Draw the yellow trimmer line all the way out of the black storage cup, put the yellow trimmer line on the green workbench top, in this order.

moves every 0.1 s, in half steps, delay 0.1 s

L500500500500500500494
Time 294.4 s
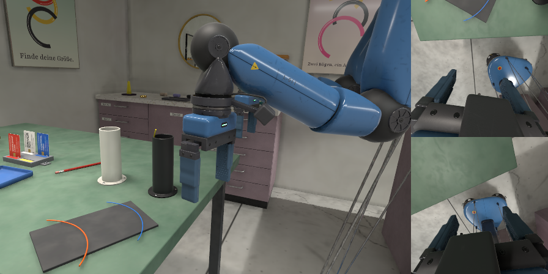C514 R536548462500600500555500584094e614508459 L505548355500600500554500584094e581513366

L499496507503496503500
L497492519505490507489
L495488530509484511500
L492486536512478516483
L491484537515474519500
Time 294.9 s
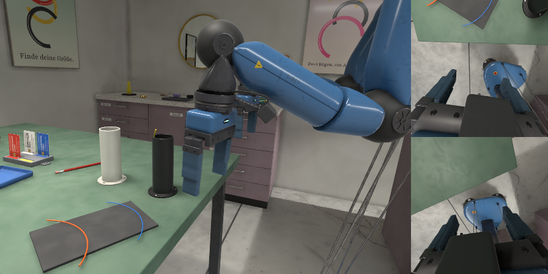C514 R536548462500600500555500584094e614508459 L504546360493600505546499589094e582514367

L494484537515474519477
L494482537515474519500
L494484537515474519493
L494484537515474519500
L494482537515474519494
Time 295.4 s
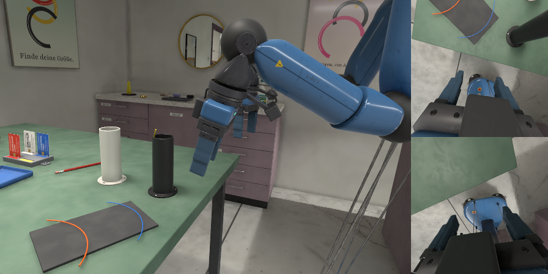C514 R536548462500600500555500584094e614508459 L502542370473595514523492597066e592514368

L494480534514474520500
L495482536514476520494
L495482536515476519500
L494480534515474519495
L494480534515474519500
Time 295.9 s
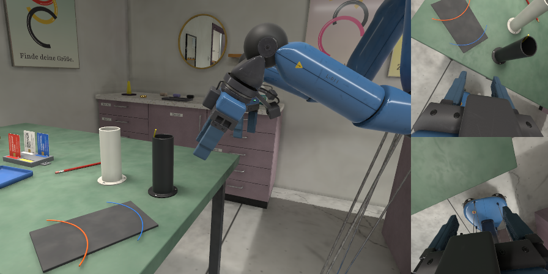C514 R536548462500600500555500584094e614508459 L501537380453586518501481598049e603512367

L494482534515474519494
L494482534514474518500
L494480534515474519494
L495482533514474520500
L494482532514474520497
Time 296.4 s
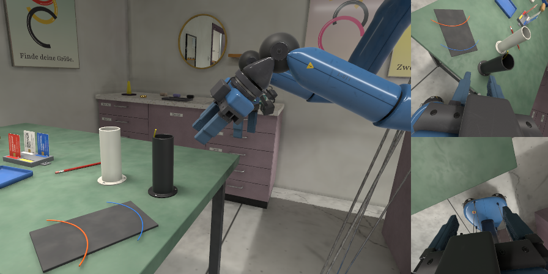C514 R536548462500600500555500584094e614508459 L499531390434574514482466592037e611510361

L492482533515474519500
L492482533515474519500
L489482533515474519500
L488484532515474519500
L485486532515474519500
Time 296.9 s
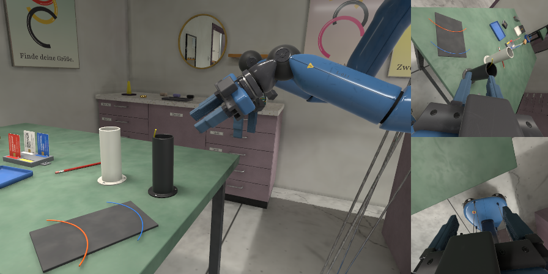C514 R536548462500600500555500584094e614508459 L496527399419559505468449580034e610510354

L482486530515474519500
L480490523514476518500
L478496516511480515500
L479500508509484511500
L482504503508488509500
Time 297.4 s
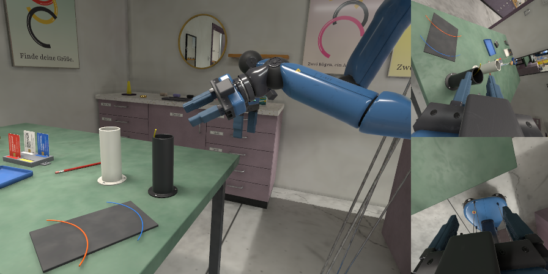C514 R536548463500600500555500584094e614508459 L491524405411546493461435565034e601512355

L487504502
L496502499502498501500
hold
hold
L494502500
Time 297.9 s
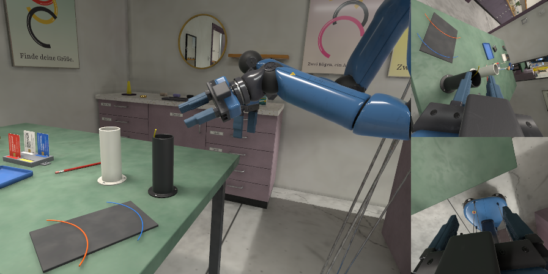C514 R536548462500600500555500584094e614508459 L489525405410543490460431561034e599512357

L464516495
L431532490
L421536490
L430532492503500500490
L450524493
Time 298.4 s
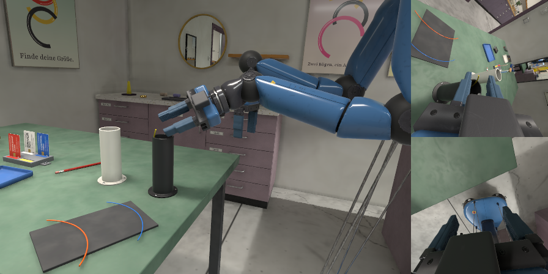C514 R536548463500600500555500584094e614508459 L473532403410543490460431560034e592513364

L469516496500500500500
L486506498
hold
hold
L500500500500500500476
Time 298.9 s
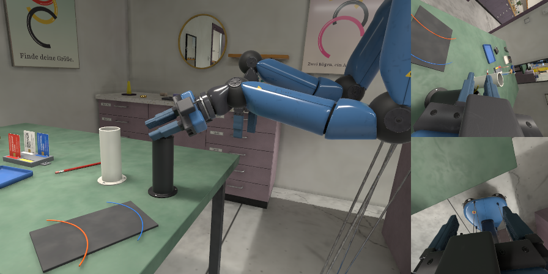C514 R536548462500600500555500584094e614508459 L469534403410543490460431560024e589514366

hold
hold
hold
L501500498
hold
hold
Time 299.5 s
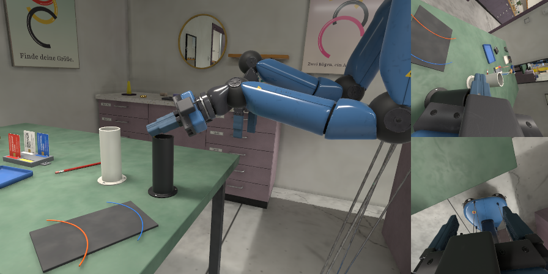C514 R536548463500600500555500584094e614508459 L469535403410543490460431560000e589514366

hold
L500482500
L500462500
L500440500
L500422500
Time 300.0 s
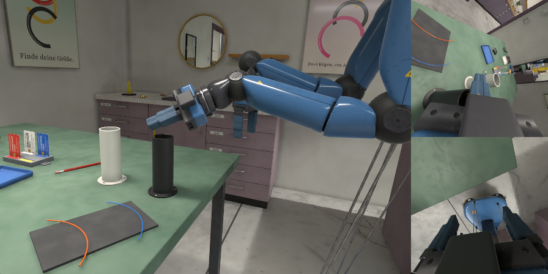C514 R536548462500600500555500584094e614508459 L469529402410543490460431560000e589514366

L500408500
L500402500
L500400500
L500402500
L500418500
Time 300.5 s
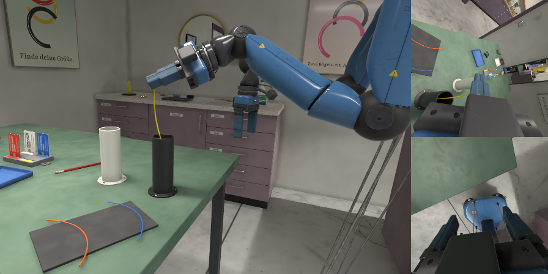C514 R536548462500600500555500584094e614508459 L469501402410543490460431560000e581513371

L500436500
L500464500
hold
hold
hold
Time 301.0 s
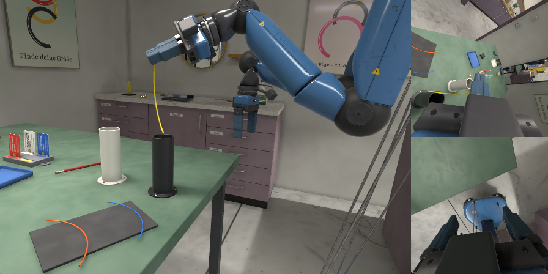C514 R536548463500600500555500584094e614508459 L469492403410543490460431560000e577513374

hold
L501500520505496494500
L501502541512494486500
L500510558517492480500
L500524564520490475500
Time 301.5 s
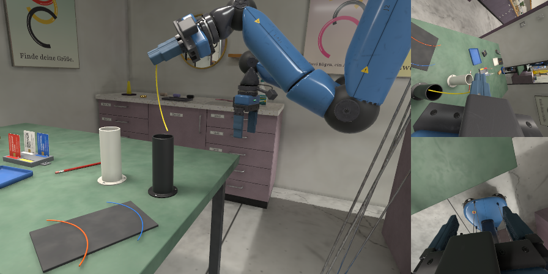C514 R536548462500600500555500584094e614508459 L469493410415552490452430553000e571511379

L503534561522490472500
L504542556524490473500
L505548552524490473500
L506552548522490472500
L504556544522490472500
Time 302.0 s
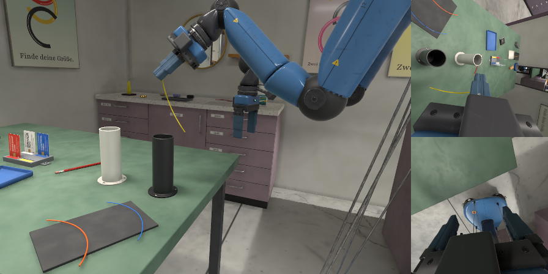C514 R536548463500600500555500584094e614508459 L470504424430571495432436535000e563508386

L504560541524490473500
L504562538524490473500
L507562535524490473500
L506562532524490473500
L505564531524490473500
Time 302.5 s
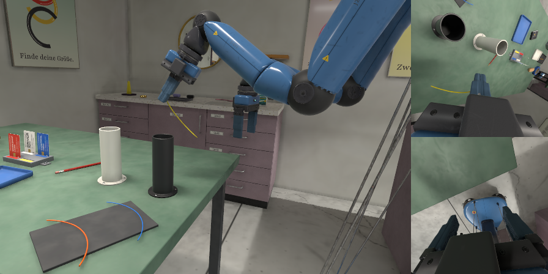C514 R536548463500600500555500584094e614508459 L471521435451587506414451514000e558506389

L506564529522490472500
L506564527522490472500
L504564525524490473500
L506564524524490473500
L507564522524490473500
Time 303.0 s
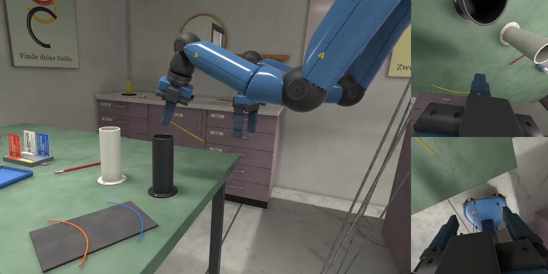C514 R536548463500600500555500584094e614508459 L472539443474594522403474496000e553504389

L506566521522490474500
L506576521521490476500
L504584520520490477500
L502584515512494486500
L501578508504498495500
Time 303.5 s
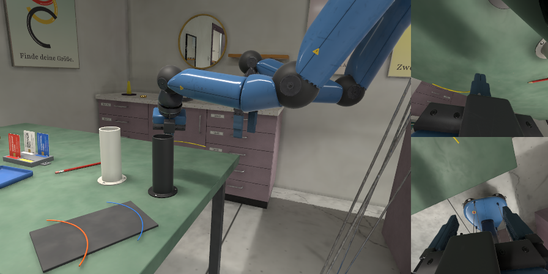C514 R536548462500600500555500584094e614508459 L474560449493592539401499484000e549502388

L502564504
L500548503
L500534503
L502524501
L500512500502500501500
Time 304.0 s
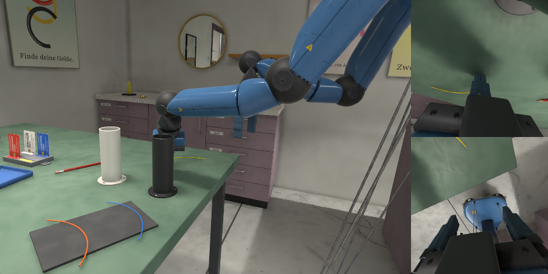C514 R536548462500600500555500584094e614508459 L474575450494592540401500484000e545500390

hold
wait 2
L501500498500500500524
hold
hold
L500498500
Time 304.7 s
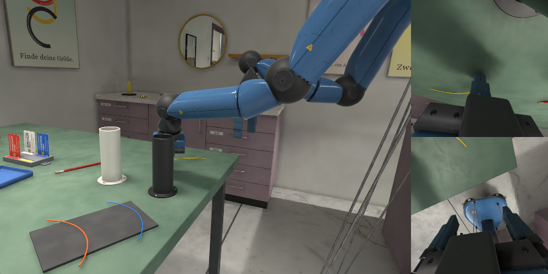C514 R536548463500600500555500584094e614508459 L474576450493591540401500484011e545500390

hold
hold
L500490500
L500472500
L501448496500500500540
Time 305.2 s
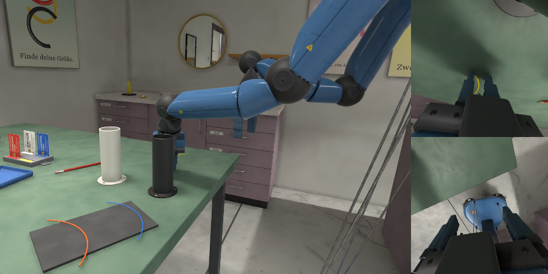C514 R536548463500600500555500584094e614508459 L474574450493591540401500484024e546501389

L504422493500500500540
L504408490500500500540
L503406487498500499540
L502414486498502499540
L501432487500502500540
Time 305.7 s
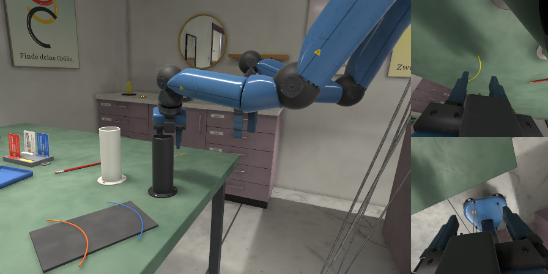C514 R536548462500600500555500584094e614508459 L474554448493591540401500484052e549503387

L501458493501500498527
L501482498
hold
L500498500
hold
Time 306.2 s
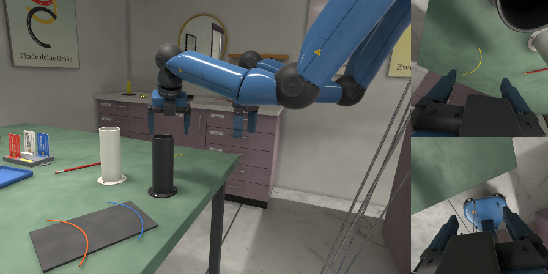C514 R536548462500600500555500584094e614508459 L475544446494591541401500484094e549503387

hold
hold
L500500500
hold
hold
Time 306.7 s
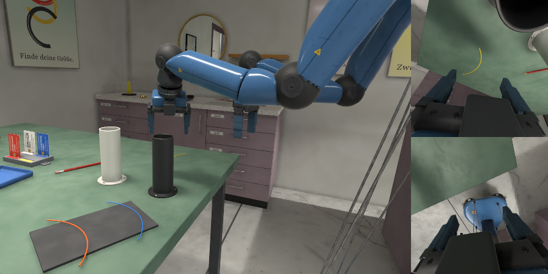C514 R536548462500600500555500584094e614508459 L474544446494591541401500484094e549503387

hold
hold
hold
hold
hold
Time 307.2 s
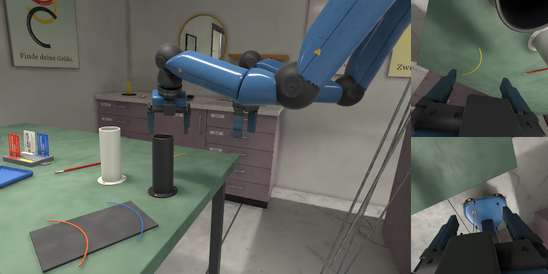C514 R536548462500600500555500584094e614508459 L474544446494591541401500484094e549503387

done
